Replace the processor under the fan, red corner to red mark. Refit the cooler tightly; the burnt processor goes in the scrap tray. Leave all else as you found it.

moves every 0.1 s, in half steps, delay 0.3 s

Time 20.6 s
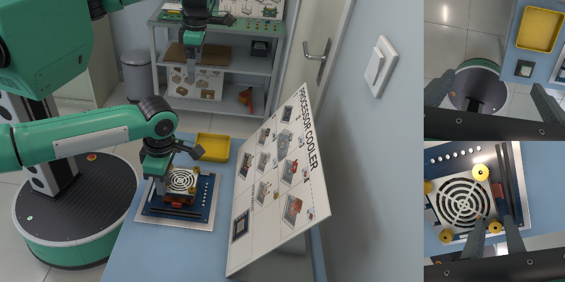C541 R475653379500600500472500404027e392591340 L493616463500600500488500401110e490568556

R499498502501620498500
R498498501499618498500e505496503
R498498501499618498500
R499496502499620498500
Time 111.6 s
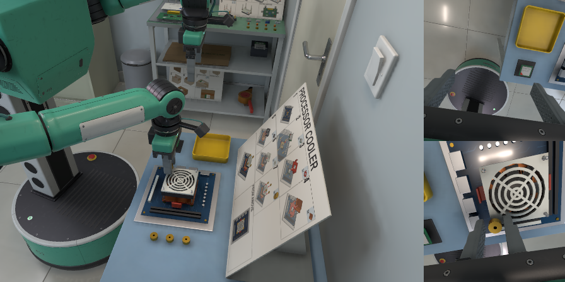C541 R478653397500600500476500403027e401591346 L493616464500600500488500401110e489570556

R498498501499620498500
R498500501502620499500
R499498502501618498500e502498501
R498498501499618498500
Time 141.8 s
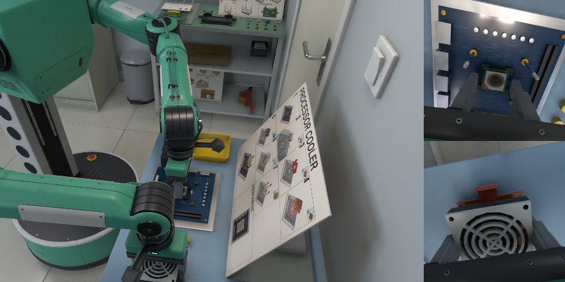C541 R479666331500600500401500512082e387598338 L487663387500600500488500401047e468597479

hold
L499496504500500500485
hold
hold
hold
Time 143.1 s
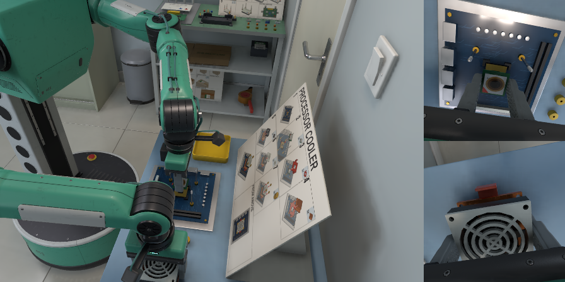C541 R479666331500600500401500512082e387598338 L487655387500600500487500401037e469594479

L541494596e557492585
L543498600e552496589
L545498601e545496587
L545498601e539498588
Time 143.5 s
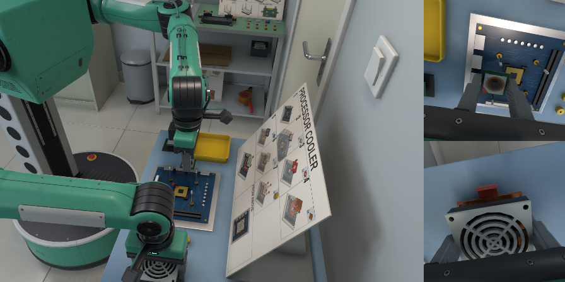C541 R479666331500600500401500512082e387598338 L493648399501600500487500401037e476588490

L545504599e533500588
L541514596
L534534578
L523560556
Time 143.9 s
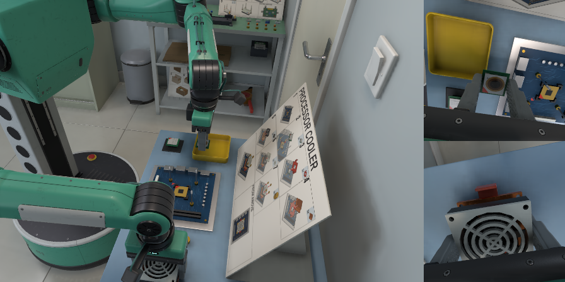C541 R479666331500600500401500512082e387598338 L502649420501600500487500401037e487586510

L511572530
L504560513
L499542504e500524492
L499528502e498512494
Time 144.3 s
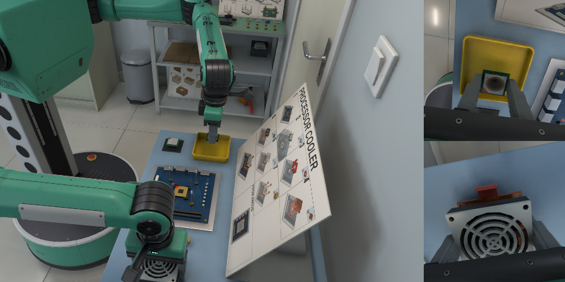C541 R479666331500600500401500512082e387598338 L508658434500600500487500401037e491590525

L499516502
L499506502
hold
hold
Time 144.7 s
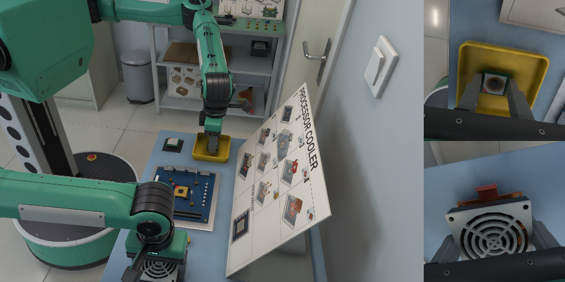C541 R479666331500600500401500512082e387598338 L509667435500600500487500401037e492594525

L499498502500500500514
hold
hold
hold
L499490502
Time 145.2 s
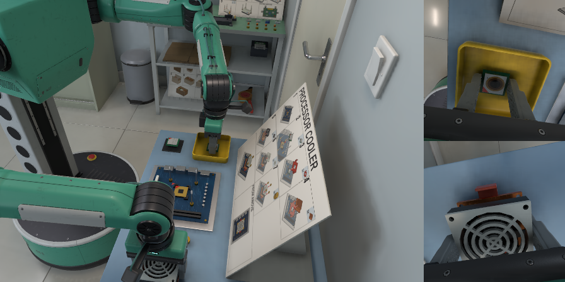C541 R479666331500600500401500512082e387598338 L509668435500600500487500401049e492595525

L499476502
L497456503
L495436504
L479436506
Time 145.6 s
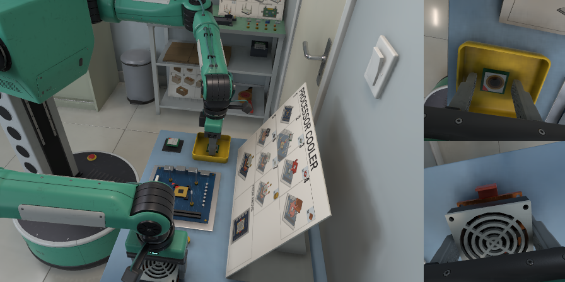C541 R479666331500600500401500512082e387598338 L509667435500600500487500401051e492595525

L456456507
L430480509e500482506
L409494511e500484506
L397500512
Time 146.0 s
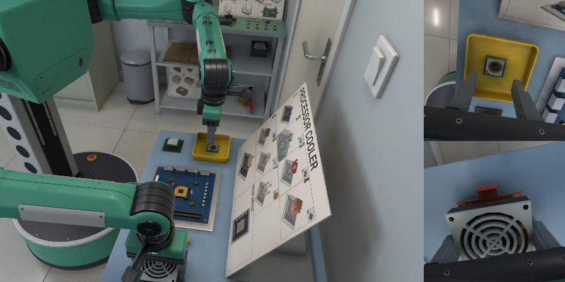C541 R479666331500600500401500512082e387598338 L506655435500600500487500401051e492590527

L397500512
L416500511
L440500508499498502500
L466500506
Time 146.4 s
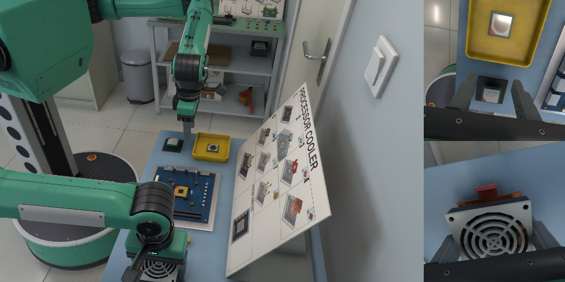C541 R479666331500600500401500512082e387598338 L488654436501600500487500401051e492586529

L485498505
hold
L499498502
hold
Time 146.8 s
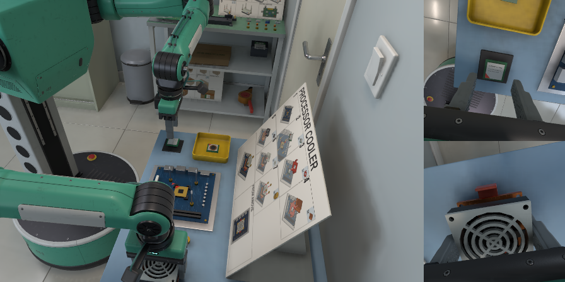C541 R479666331500600500401500512082e387598338 L477655437500600500488500401051e492586529

hold
hold
L499500502
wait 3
L501512502500502500497
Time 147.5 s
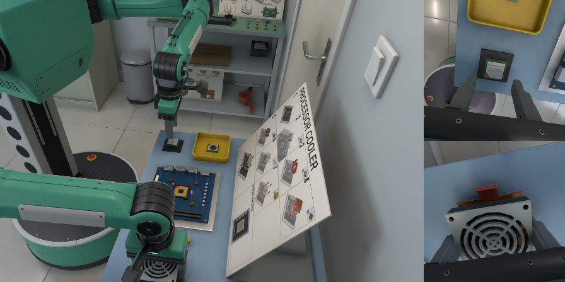C541 R479666331500600500401500512082e387598338 L477655437500600500488500401051e492586529

L501528502e500512492
L501538502
L500538500499500498500
L500534500
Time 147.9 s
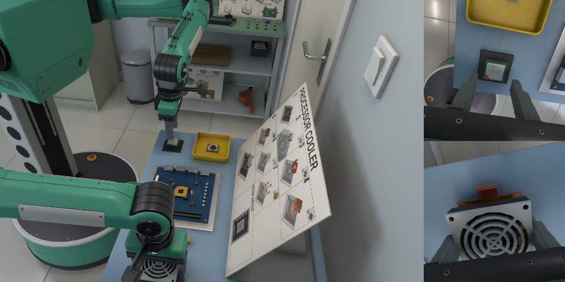C541 R479666331500600500401500512082e387598338 L477657437500600500488500401048e492587529

L501526502
L499514502
hold
hold
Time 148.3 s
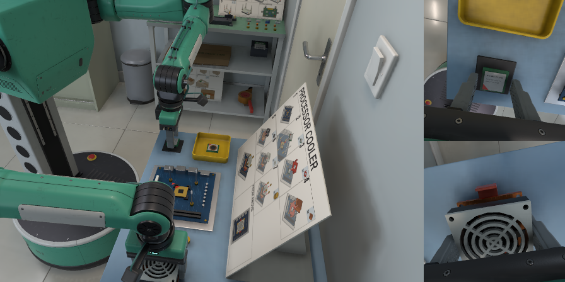C541 R479666331500600500401500512082e387598338 L477665437500600500488500401048e492590527

hold
L499498502500500500484
hold
hold
hold
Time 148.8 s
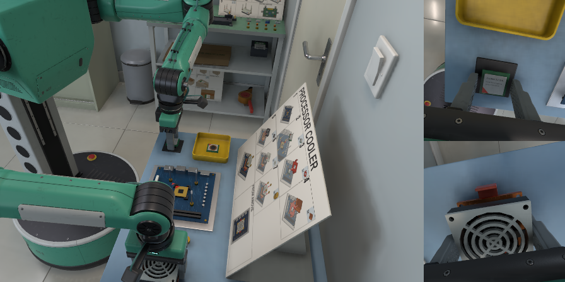C541 R479666331500600500401500512082e387598338 L477666437500600500487500401048e492592527

L499492502
L499480502500500500494
L501458502
L499434498
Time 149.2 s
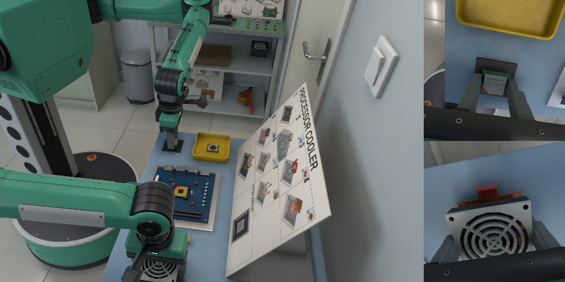C541 R479666331500600500401500512082e387598338 L477666437500600500487500401037e492592527

L503426482e493462485
L506434458
L513456431
L517480409
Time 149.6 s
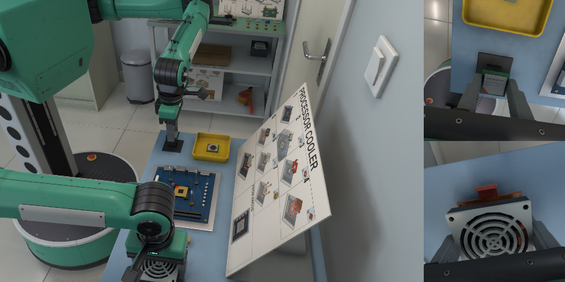C541 R479666331500600500401500512082e387598338 L477656436500600500488500401037e492588528

L518494399
L518498394e460514395
L520498394e451512394
L520498394e442518390
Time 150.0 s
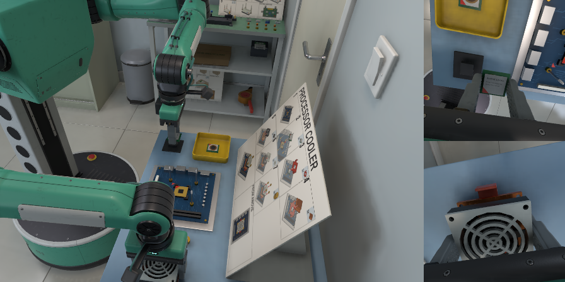C541 R479666331500600500401500512082e387598338 L480649421499600501487501401037e488584516

L517502403e437524394
L516508416e433528401
L513524440e442530426
L507546467
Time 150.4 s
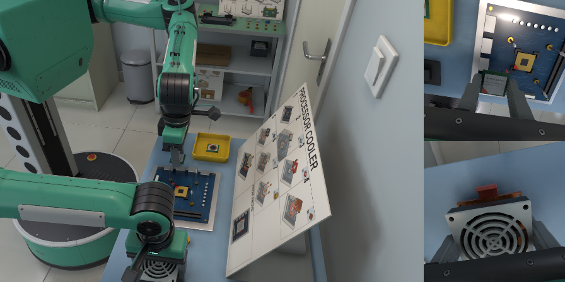C541 R479666331500600500401500512082e387598338 L485649398499600501487501401037e479587494

L503556489
L500548500
L499536504
L499526504
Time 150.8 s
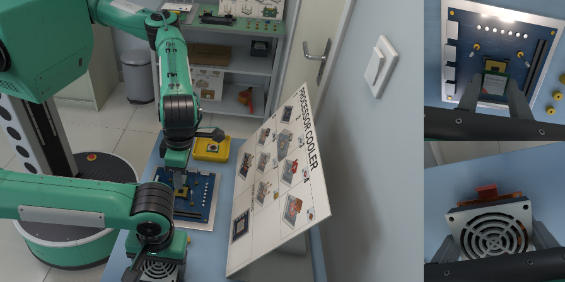C541 R479666331500600500401500512082e387598338 L487656387500600501488501401037e468592479

L499516504
hold
hold
hold
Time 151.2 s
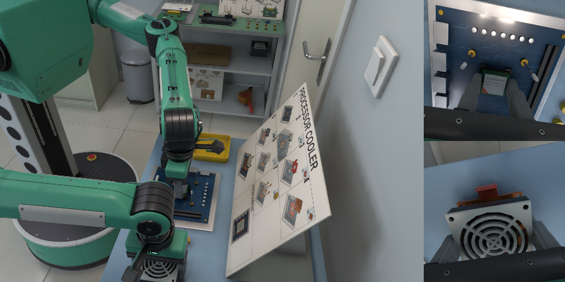C541 R479666331500600500401500512082e387598338 L487663387500600500488500401037e468598478

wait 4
L497500505
L497502505
L497504505
L497504505
hold
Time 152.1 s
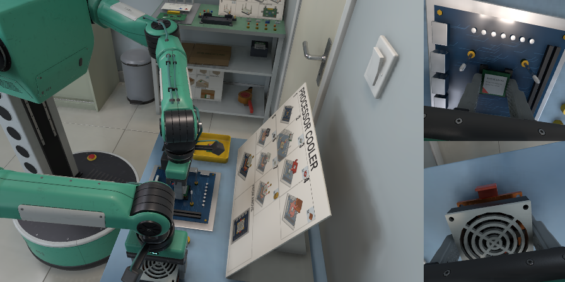C541 R479666331500600500401500512082e387598338 L487664387500600500487500401037e468598478

L499498502
hold
hold
L497498503498500501512
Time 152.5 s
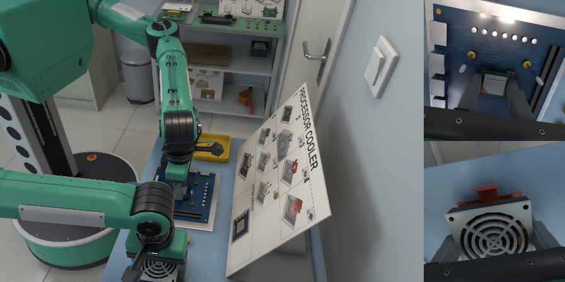C541 R479666331500600500401500512082e387598338 L487665387500600500487500401037e468599478

hold
hold
hold
L499496504
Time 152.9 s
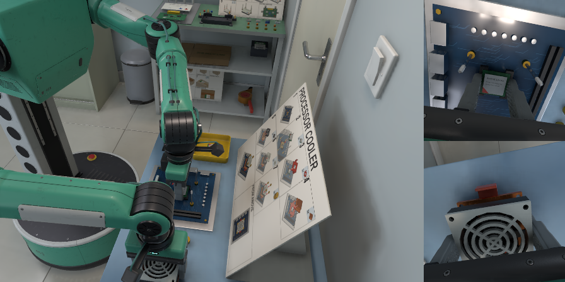C541 R479666331500600500401500512082e387598338 L487665387500600500487500401038e468599478

L499486504
L499470504
L497446503
L497428505e497462497
R498488509 L498422513e503456503
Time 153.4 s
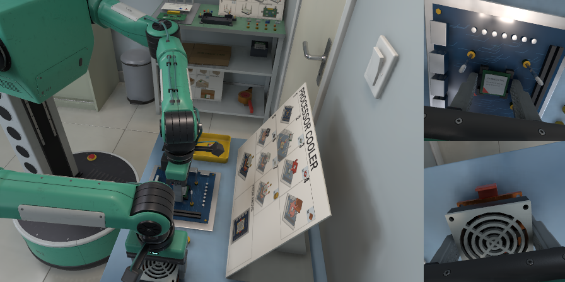C541 R479666331500600500401500512082e387598338 L487664387500600500488500401049e468599479

R501482516 L500428527e515456521
R502472529 L500450556
R504464543 L503470585
R507450558 L505482605
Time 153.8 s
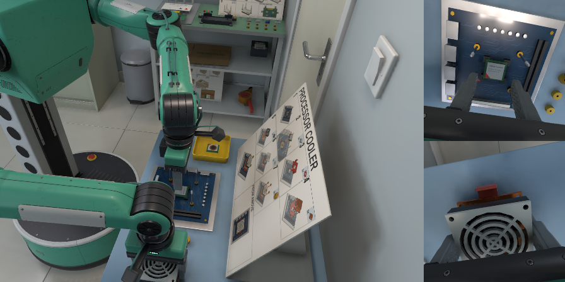C541 R479666332500600500401500512082e387598338 L487652388500600500488500401049e469591480

R507442571e512474507 L504484610
R508440583e517474509 L502484612
R509448593e525476513 L501484613
R510462602 L502486612e532486599
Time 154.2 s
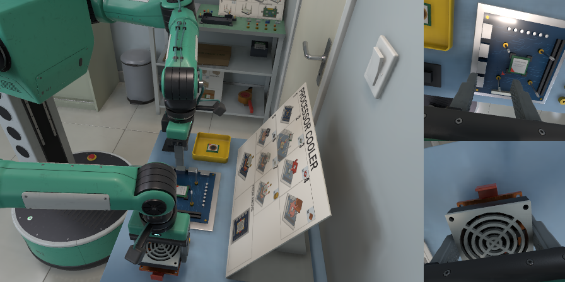C541 R480660340500600500401500512082e387595338 L487644403500600499488499401049e480585497

R511474607 L502486612e526488599
R512486609 L503484614e520488601
R512494603 L502486612e514494602
R510494589 L504486610e509496598
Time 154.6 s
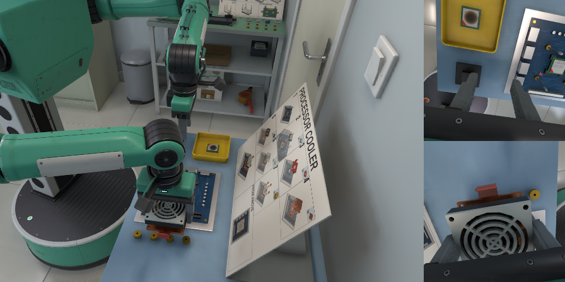C541 R482650358500600499401500512082e391590340 L488641425500600499488499401049e489581519

R507496573 L501486602e504498595
R504498553 L500488577e500498569
R502504535 L500492550
R501508516 L499498523
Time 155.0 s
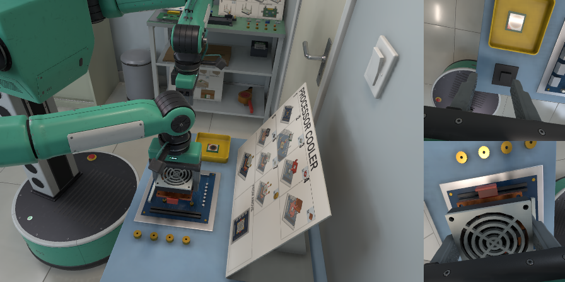C541 R484649379500600500401500512082e399588344 L489639448500600499488499401049e492579541

R500510506 L500498508
R499506502 L499498502
hold
hold
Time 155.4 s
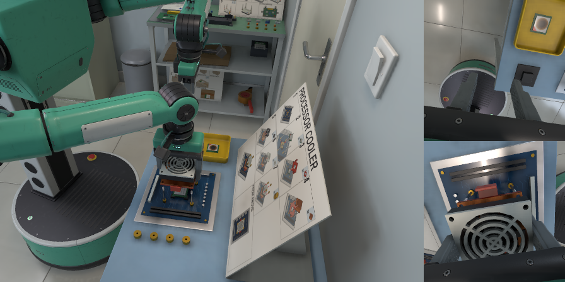C541 R485650387500600500401500512082e402589347 L489637459500600499488499401049e492578553

hold
R498494501
hold
R498494499 L498500499
hold
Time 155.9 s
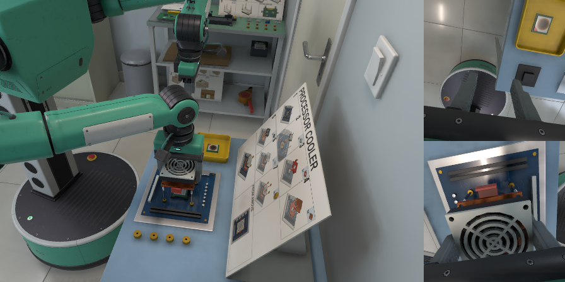C541 R486652387500600500401500512082e403589347 L489637460500600500488499401049e492578553

hold
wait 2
R498500501
R496506501
R496508501
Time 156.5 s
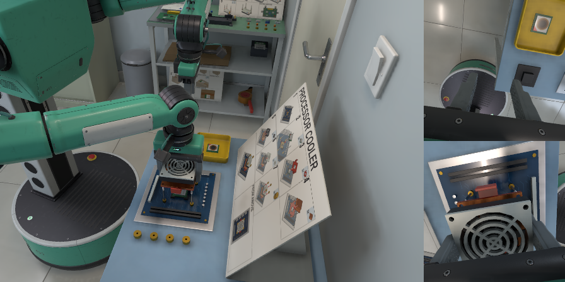C541 R485651386500600500401500512082e402589347 L489637459500600500488500401049e492578553

R499508502
R499508502
R499506502
R498506501
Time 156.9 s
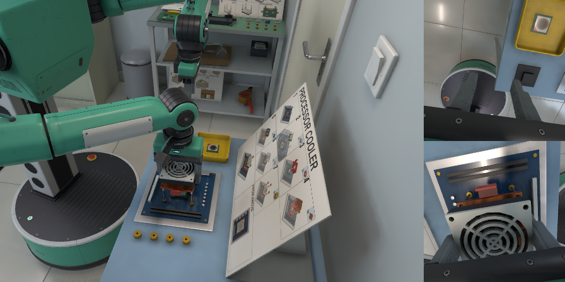C541 R485653386500600500401500512082e402590346 L489637459500600500488500401049e492578553

R498508501
R498508501
R499508502
R499506502
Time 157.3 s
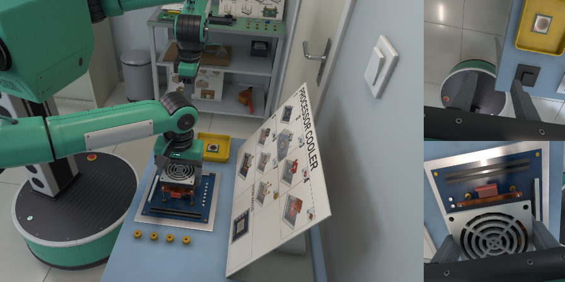C541 R485656386500600500401500512082e402591347 L489637459500600500488499401049e492578553

R499506502
R498506501
R498508501
R498508501
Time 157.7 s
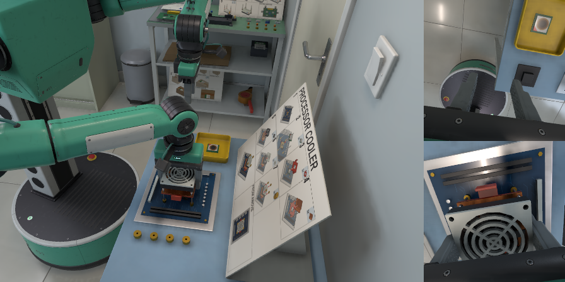C541 R485658386500600500401500512082e403593347 L489637459500600500488500401049e492578553

R499506502
R499506502
R499506502
R499508502
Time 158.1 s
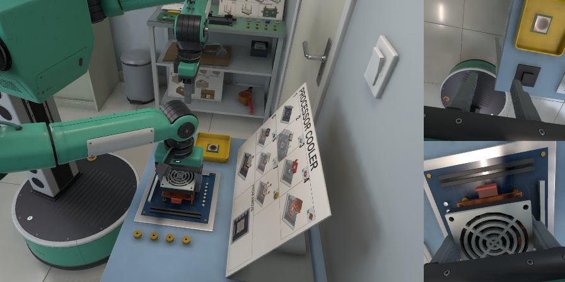C541 R485661386500600500401500512082e403594347 L489637459500600500488500401049e492578553

R498508501 L498498501
R498506501
R498506501
R499504502
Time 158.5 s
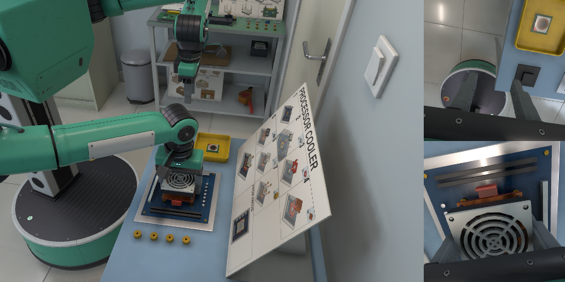C541 R485664386500600500401500512082e403595347 L489637459500600500488500401049e492578553

hold
R499500502
hold
hold
R498496501
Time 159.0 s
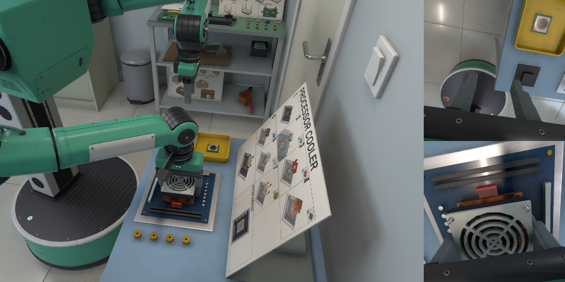C541 R485665386500600500401500512082e403596347 L489637459500600500488499401049e492578552

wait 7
R499498502500500500510
hold
hold
R498498501
R498496501
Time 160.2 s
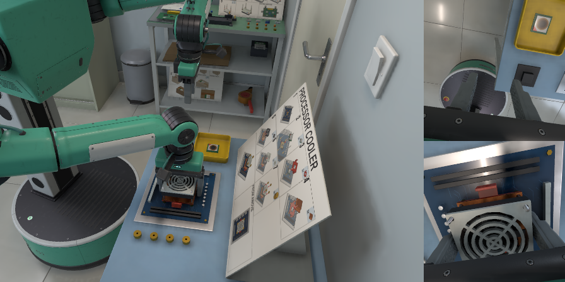C541 R485665386500600500401500512092e403596347 L489637459500600500488499401049e492578553

R498488501
R499474502499502498500
R499450502
R498428501
R498432501
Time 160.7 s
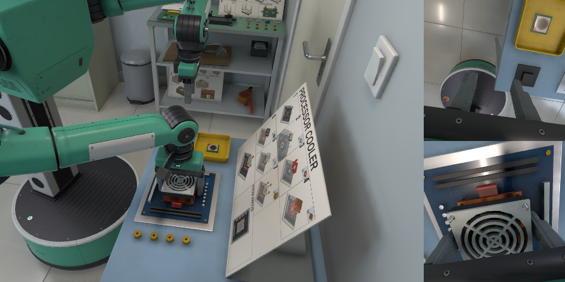C541 R485664386500600500401500512092e403596347 L489637459500600500488499401049e492578553

R498452501
R498476501
R498490501
hold
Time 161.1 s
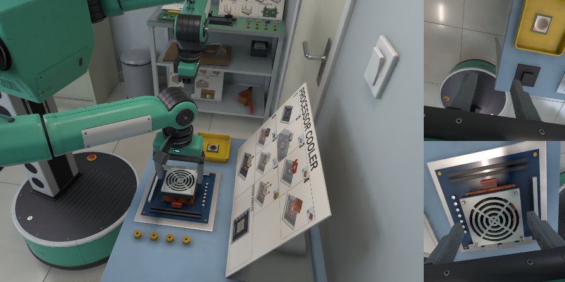C541 R485652387501600500401501512092e402591346 L489637459500600499488499401049e492578552

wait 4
R499500502
hold
hold
hold
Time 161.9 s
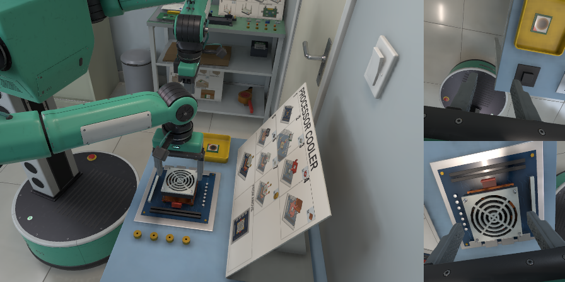C541 R485650386500600500401500512092e402590346 L489637459500600500488499401049e492578552

R494490495500492500460
R487482483500482500460
R469484459500472500460
R449494436500462500460
R435498415501454502475
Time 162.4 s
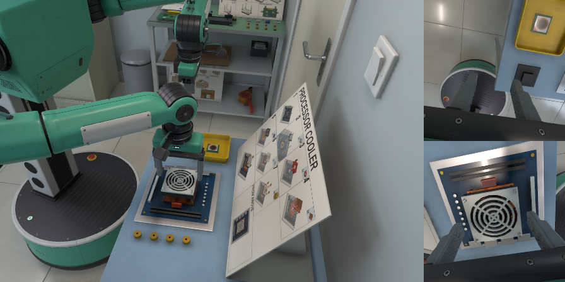C541 R485650386500600500401500510092e402589346 L489637459500600500488499401049e492578552

R431500408501448502500e422502463
R432508412500446500500
R436522419500442500500
R451552440499440502500
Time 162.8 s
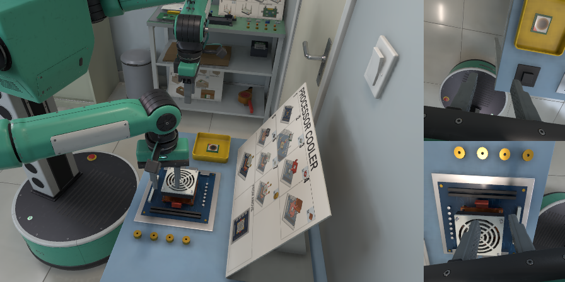C541 R476648374500600500401500484031e390590339 L489637459500600499488499401049e492578553

R469574461499444502500
R487570485498458501500
R496548495500474500500
R499522502500488500500
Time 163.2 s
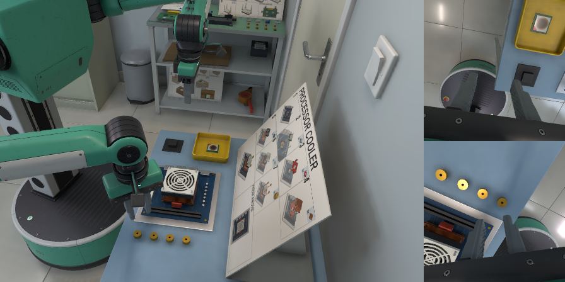C541 R463653357500600500416501446027e374592333 L489637459500600500488500401049e492578553

hold
hold
hold
hold
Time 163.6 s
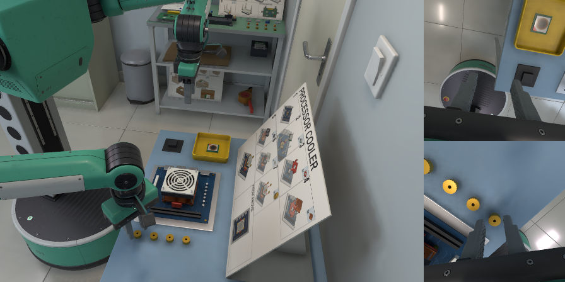C541 R462665355500600501429500429027e373597333 L489637459500600500488500401049e492578552

hold
R501496504
hold
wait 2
R498508501
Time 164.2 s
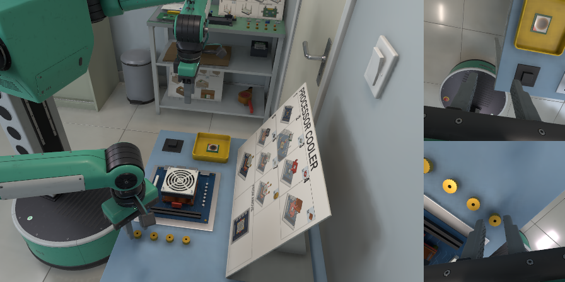C541 R462665355500600500429500429027e373597333 L489637459500600500488500401049e492578552

R498516501
R498522501
R498518501
R498510501
hold
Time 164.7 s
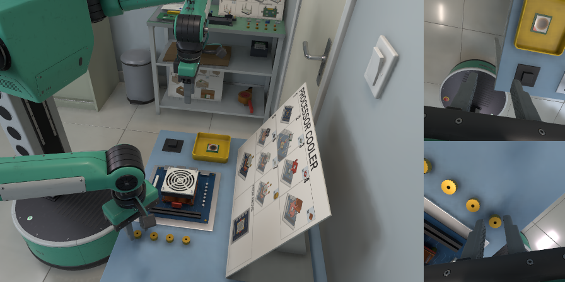C541 R462666355500600500429500429027e373598333 L489637459500600500488500401049e492578552

hold
R499498502500498500484
hold
hold
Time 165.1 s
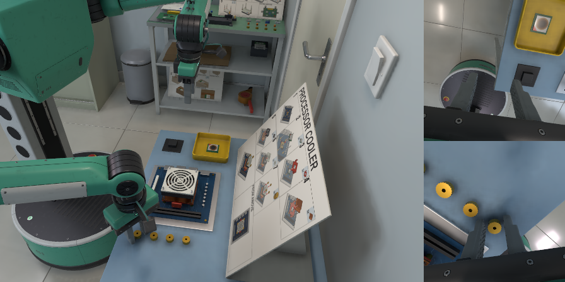C541 R462669355500600500429500429027e373599333 L489637459500600500488500401049e492578552

hold
R499496502
R499484502500500500493
R499466502500496500500
R499438502500482500500e500472500 Le501502496
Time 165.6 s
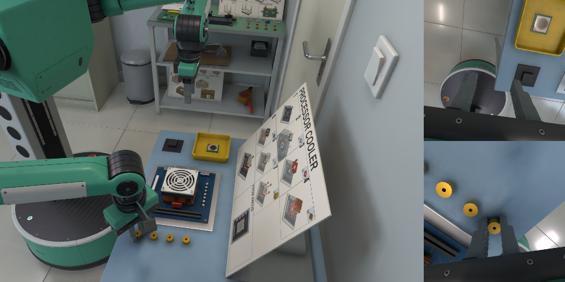C541 R462669355500600500430500429017e373599333 L489637459500600500488500401049e492578552

R500416506498466501500
R507412523498456501500
R514426546500450500500
R526454572500450500500
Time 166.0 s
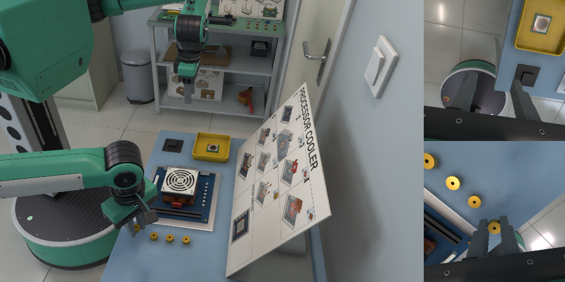C541 R462661355500600500436500423017e373596333 L489637459500600500488500401049e492578552

R533478588500452500500
R536492598498454501500
R537496602500454500500e572490531
R537498602500454500500e576490536
